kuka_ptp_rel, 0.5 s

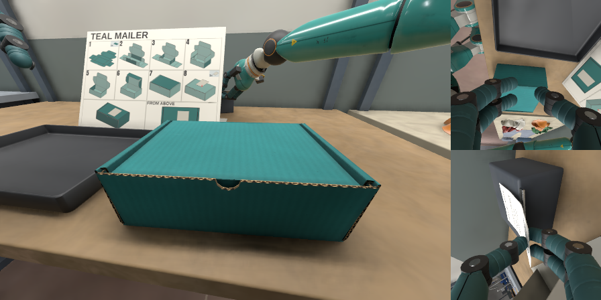R joints 95 36 -66 59 -103 25 13, 781 8 895, 65 58 -49, -50 -15 -85, 0, tips 0 -6 145, 12 8 146, -12 10 147. L joints 110 110 -85 121 -45 65 25, 395 264 979, 1 -56 -83, 100 0 2, 20, tips 0 19 146, 12 -18 146, -12 -18 147. Torso joints 407. Base. Head 0 28. Camera 190 0 963, 88 0 -47, 0 -100 0

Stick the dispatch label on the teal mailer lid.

R: PTP_REL {A1 4.47, A2 6.67, A3 -0.66, A4 9.95, A5 -2.89, A6 5.08, A7 9.43}
R: GRIP(0.3)
L: PTP_REL {A1 -0.12, A2 -0.05, A3 -0.11, A4 0.00, A5 -0.03, A6 -0.12, A7 -0.08}
L: GRIP(20.3)
